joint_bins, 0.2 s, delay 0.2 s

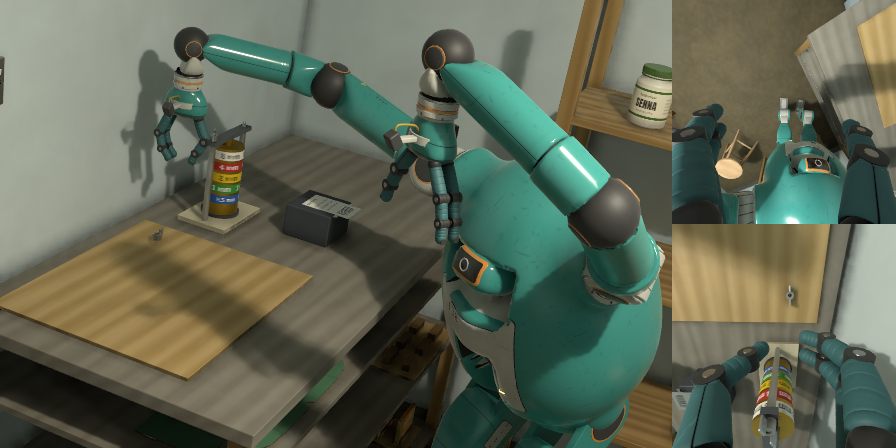R joints 45 104 -17 62 100 -99 34, 405 -670 991, -1 0 -100, 60 -80 -1, 33, tips 0 -25 145, 12 25 147, -12 24 147. L joints 140 60 -67 90 -57 115 -18, 423 120 1205, 0 0 -100, 0 -100 0, 126, tips 0 75 145, 12 -74 147, -12 -74 147. Torso joints 411. Base. Camera 1377 1223 1774, -55 -74 -39, -83 53 15

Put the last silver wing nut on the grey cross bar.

126 114 126 130 117 139 134 66 128 128 128 128 128 128 128 128 128 128 128 128 128 128 128 128 255 128 128 128 128 128 128 128 128 128 128 128 128 128
